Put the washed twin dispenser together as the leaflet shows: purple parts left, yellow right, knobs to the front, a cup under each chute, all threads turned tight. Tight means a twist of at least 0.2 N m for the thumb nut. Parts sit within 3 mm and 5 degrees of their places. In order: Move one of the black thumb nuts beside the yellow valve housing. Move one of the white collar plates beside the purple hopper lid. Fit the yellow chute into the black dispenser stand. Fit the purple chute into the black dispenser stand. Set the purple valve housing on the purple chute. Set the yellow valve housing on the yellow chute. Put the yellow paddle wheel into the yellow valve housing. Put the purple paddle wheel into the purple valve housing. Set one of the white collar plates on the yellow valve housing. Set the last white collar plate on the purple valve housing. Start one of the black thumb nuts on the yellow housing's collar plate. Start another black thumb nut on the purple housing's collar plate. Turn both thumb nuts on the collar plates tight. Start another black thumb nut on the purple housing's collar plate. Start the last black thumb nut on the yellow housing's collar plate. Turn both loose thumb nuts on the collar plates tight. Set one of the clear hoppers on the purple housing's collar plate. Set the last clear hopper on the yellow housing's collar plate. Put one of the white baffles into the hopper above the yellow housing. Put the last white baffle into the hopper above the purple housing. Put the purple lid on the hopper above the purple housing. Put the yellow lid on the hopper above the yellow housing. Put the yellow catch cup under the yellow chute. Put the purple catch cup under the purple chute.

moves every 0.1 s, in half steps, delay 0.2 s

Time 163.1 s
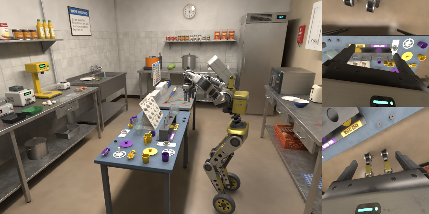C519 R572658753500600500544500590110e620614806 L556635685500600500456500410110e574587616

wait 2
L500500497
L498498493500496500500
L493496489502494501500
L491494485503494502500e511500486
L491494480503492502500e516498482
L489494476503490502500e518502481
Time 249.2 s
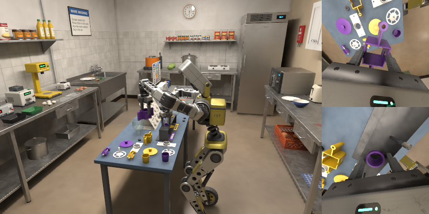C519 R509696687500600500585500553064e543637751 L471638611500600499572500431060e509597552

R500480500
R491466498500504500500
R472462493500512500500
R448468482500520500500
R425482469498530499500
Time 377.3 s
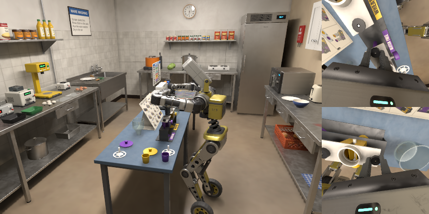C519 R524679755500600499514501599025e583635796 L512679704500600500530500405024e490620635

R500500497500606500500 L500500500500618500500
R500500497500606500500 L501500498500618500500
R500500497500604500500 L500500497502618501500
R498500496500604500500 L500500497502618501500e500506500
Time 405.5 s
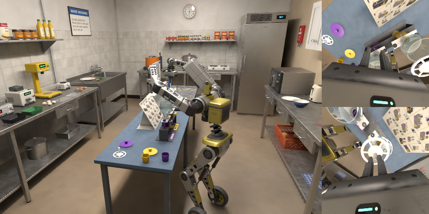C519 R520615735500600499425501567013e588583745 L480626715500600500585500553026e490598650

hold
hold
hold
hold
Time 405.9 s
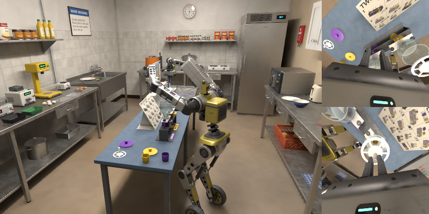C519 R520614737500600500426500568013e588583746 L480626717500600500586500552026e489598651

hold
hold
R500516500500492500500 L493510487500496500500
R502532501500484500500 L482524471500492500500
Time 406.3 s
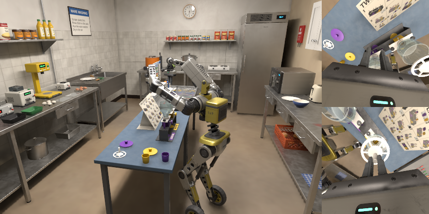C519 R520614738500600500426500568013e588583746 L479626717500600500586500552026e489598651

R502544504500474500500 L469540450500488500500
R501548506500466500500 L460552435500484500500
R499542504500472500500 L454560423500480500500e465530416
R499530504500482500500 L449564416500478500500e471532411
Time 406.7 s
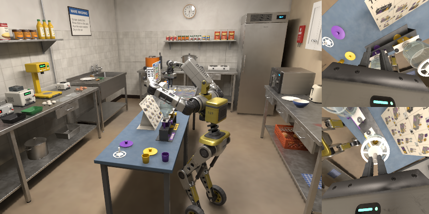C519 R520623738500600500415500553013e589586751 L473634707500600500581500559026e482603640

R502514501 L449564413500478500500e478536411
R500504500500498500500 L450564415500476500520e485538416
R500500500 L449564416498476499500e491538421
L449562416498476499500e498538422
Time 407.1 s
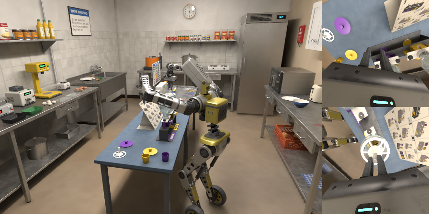C519 R520627739500600500411500545013e589588753 L462649689500600500569500572043e477611620

L449562413500474500500e503536426
L449560413500474500500
L449560413500474500500
L447562415500474500500
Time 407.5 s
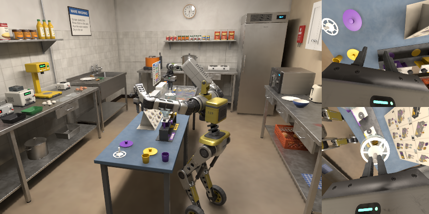C519 R520627739500600500411500546013e589588753 L451662670500600500554500584046e478619604

L447560415500474500500
L449560413499474502500
L449558413499474502500
L449558413500474500500
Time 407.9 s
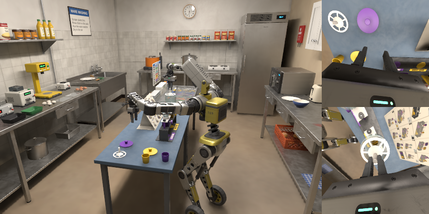C519 R520627739500600500411500546013e589588753 L439676651500600500536500593046e481626592

L447558412500474500500e514514473
L448556411500476500500e511508480
L448554411499476502500
L449554413499476502500
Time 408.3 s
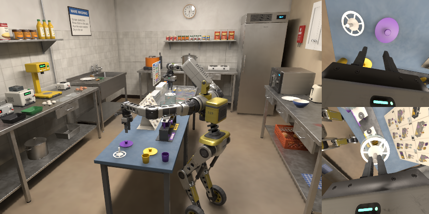C519 R520627739500600500411500546013e589588753 L427690629501600500515500599046e484630586

L455550421499480502500
L463542435500482500500
L472532455500486500500
L483522474499490502500
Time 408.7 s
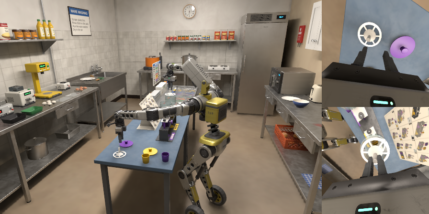C519 R520627739500600500411500546013e589588753 L418700614501600500501500600046e484633586

L492512488
L498504496
hold
hold
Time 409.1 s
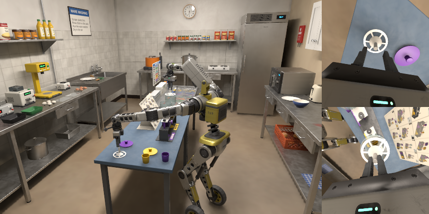C519 R520627739500600500411500546013e589588753 L416703610500600500497500600046e483634587

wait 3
R501510498 L500504500
R502520497 L502510501
R502526497 L502518501503500500500
R501530498 L502520501
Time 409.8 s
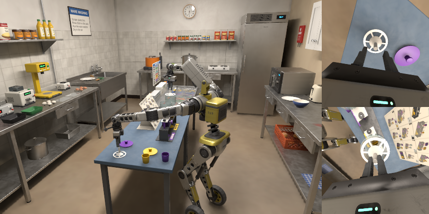C519 R520629738500600500411500546013e590588754 L416703610500600500497500600046e483634587

R500540500500498500500 L502522501
R500548500 L502524501
R500554500 L500522500
R500554500 L500518500
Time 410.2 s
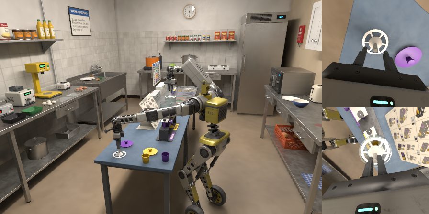C519 R521637738500600500411500545013e590591756 L416708610500600501497499600046e483635588

R500550500 L500516500
R500538500 L500512500
R500522500 L500506500
hold
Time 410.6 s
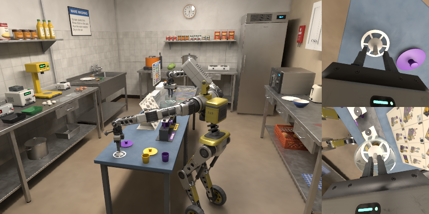C519 R521648738500600500411500545013e590595759 L416712610500600501497499600046e482636589

hold
L500500500500500500460
L500500500500500500460
L500500500500500500460
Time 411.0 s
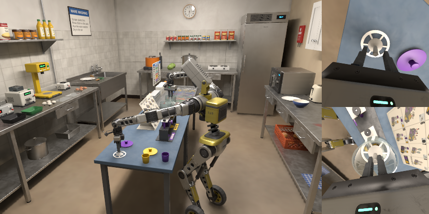C519 R521649738500600500411500545013e590595759 L417712610500600501497499600046e482637589

L500500500500500500486
hold
hold
R500502500500500500517
hold
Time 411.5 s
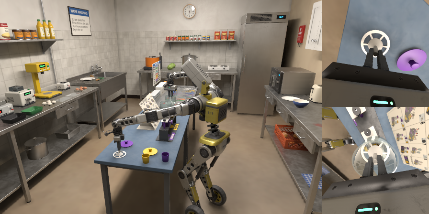C519 R521649738500600500411500545013e590595759 L417712610500600501497499600013e482637589

hold
hold
R500488500 L500490500
R500472500 L500472500
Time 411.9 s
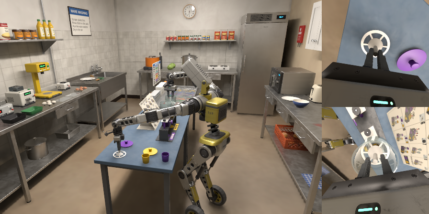C519 R521650738500600500411500545030e590595759 L417712610500600501497499600013e482637589

R502456501 L504444508
R503444502 L508418522500504500500
R516450515e501488496 L517404536500506500500e508470486
R537464537e538486513 L527398550500506500500
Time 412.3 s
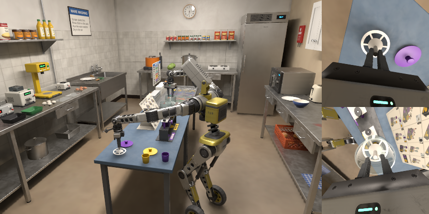C519 R521641739500600500411500545030e590592757 L417701612500600501498499600013e484634586

R552484554 L536398557498506499500
R559500557 L543402562498506499500
R551512551 L546408564498508499500
R535514536 L550410565501508498500
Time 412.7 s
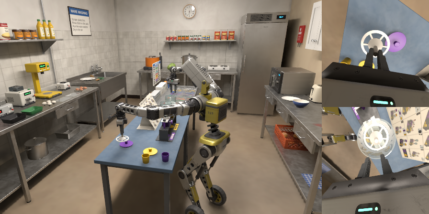C519 R531637749500600500411500545030e601591762 L425679624499600500502500600013e485628584

R521512519 L555414566501508498500
L559418567501510498500
L563420568498510499500
L566422568498510499500
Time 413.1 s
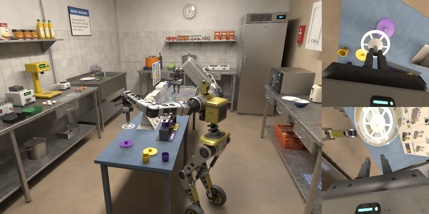C519 R536639754500600500411500545030e607593765 L437660639500600501509499600013e484624587

R500500500 L571426569501510498500e492464532
L576430568501508498500e494460533
L579434565500508500500e496458538
L583438566500510500500e503444538
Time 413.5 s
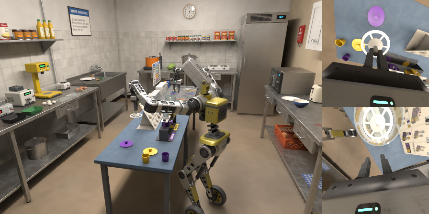C519 R536639754500600500411500545030e607593765 L452643654500600500516500599013e482616594

L587442564500510497500e511432537
L591446562500508497500e516430538
L592452561501508498500e515442542
L596458559500510500500e514452547
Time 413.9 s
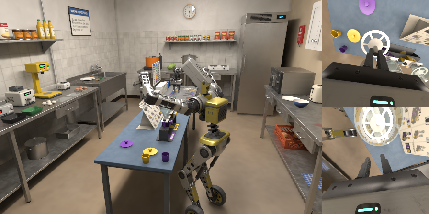C519 R536639754500600500411500545030e607593765 L471630668500600500523500597013e484602603

L602466558500508500500e514456550
L606476556501508498500e516458551
L600490548501508498500e517466546
L587508538501506498500e515476540
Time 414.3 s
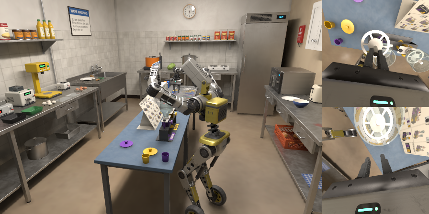C519 R536639754500600500411500545030e607593765 L493622681499600500529501596013e487592614

L564522528501504498500e506488528
L537528514e499498514
L516524505501502498500
L503512502
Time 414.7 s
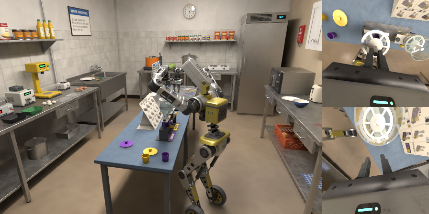C519 R536639754500600500411500545030e607593765 L508626687500600500532500595013e489588620

hold
hold
hold
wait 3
L501512498
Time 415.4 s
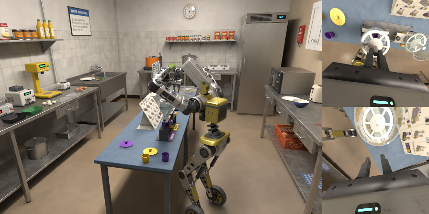C519 R536639754500600500411500545030e607593765 L508627687500600500533500594013e489589620

L501522498
L498526499
L500530500
L500540500
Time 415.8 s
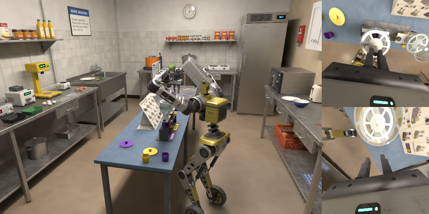C519 R536639754500600500411500545030e607593765 L508631687500600500533500594013e487591620

L500548500e492512497
L500552500e492512497
L500554500
L501548498
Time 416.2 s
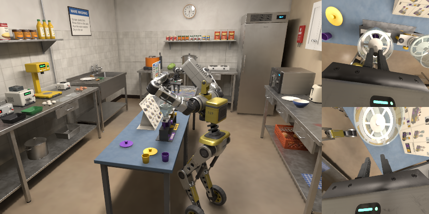C519 R536639754500600500411500545030e607593765 L508641687500600500533500594013e485594619

L500538500
L500522500
hold
hold
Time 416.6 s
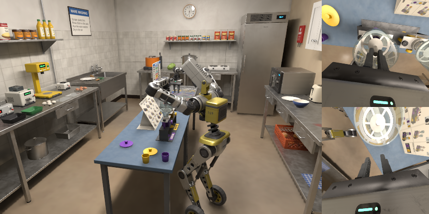C519 R536639754500600500411500545030e607593765 L509649687500600500533500594013e484597619

L500500500
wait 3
L500500500500500500517
hold
hold
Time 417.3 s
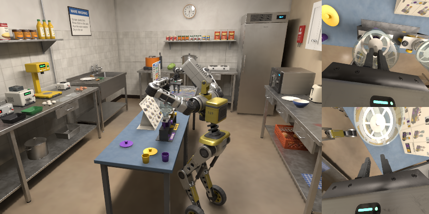C519 R536639754500600500411500545030e607593765 L509649687500600500533500594029e484597619

hold
L500492500
L501474498
L498456499
L492444497
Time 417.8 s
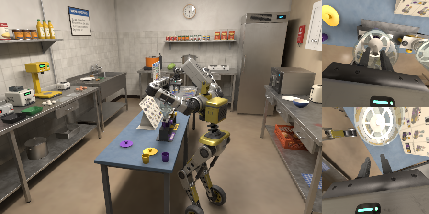C519 R536639754500600500411500545030e607593765 L509647687500600500533500594030e484596619

L477444490
L446462478500498500500e502500471
L419488467498496499500e495518458
L400516459e487538452
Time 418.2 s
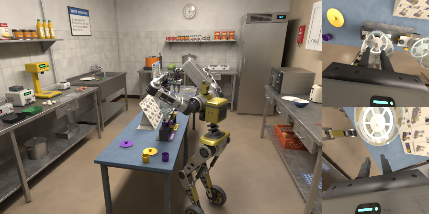C519 R536639754500600500411500545030e607593765 L503636684500600501532500595030e485595616

L392538455499496502522e484548449
L394554454e487550452
L398564455499496502500e491548457
L403572459e493546464
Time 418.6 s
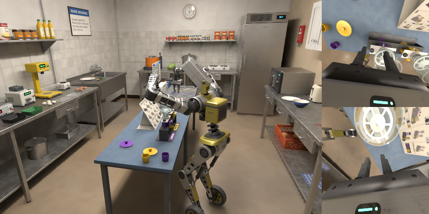C519 R536639754500600500411500545030e607593765 L480643675500600500530500595052e482604605

L406576461502496501500e494546469
L410582462e495542478
L412586463500496503500e495538483
L415588466e496532489
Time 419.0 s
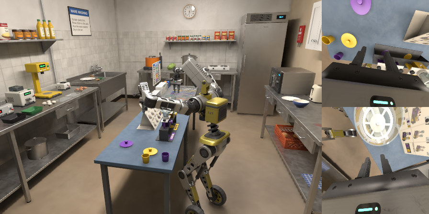C519 R536639754500600500411500545030e607593765 L459660666501600500527500596052e481614598

L419592467500496500500e494530498
L422596466e492528507
L425598469500498503500
L428598471500498503500
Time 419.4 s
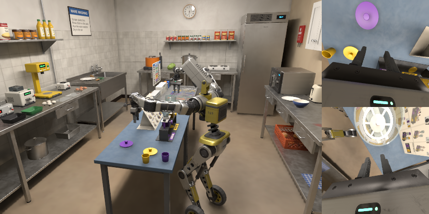C519 R536639754500600500411500545030e607593765 L442680658501600499525500597052e480621597

L434598473
L443590478500498503500
L456576485
L471556492502498501500
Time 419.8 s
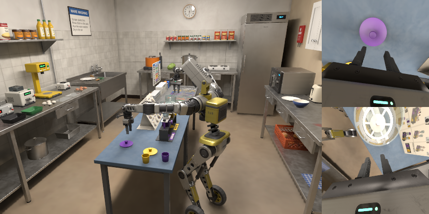C519 R536639754500600500411500545030e607593765 L427701651501600499523501597052e477628602

L484534498
L493514499
L499504502
hold
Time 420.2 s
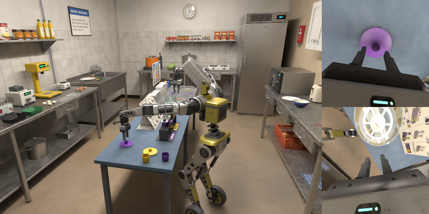C519 R536639754500600500411500545030e607593765 L423709649501600499523501597052e476632606

hold
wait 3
L502518501e498500509
L502536501
L502542501502500501500
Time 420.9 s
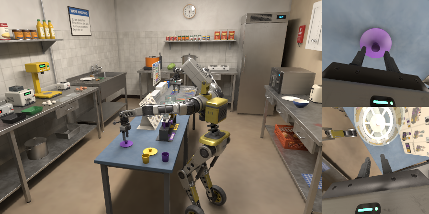C519 R536639754500600500411500545030e607593765 L423710650500600500522500597052e476632606

L500538500
L500522500
hold
L500500500
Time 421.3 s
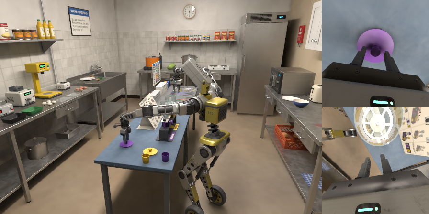C519 R536639754500600500411500545030e607593765 L423718650500600500522500597052e475635608

L500500500500500500460
L500502500500500500460
L500500500500500500468
hold
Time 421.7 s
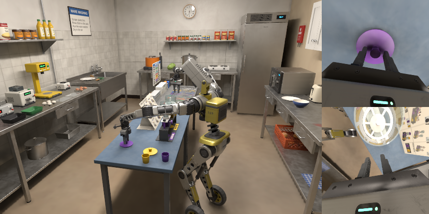C519 R536639754500600500411500545030e607593765 L423718650500600500523500597027e475635608

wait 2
L502480501
L503456505
L513426516
L526404525e504454485
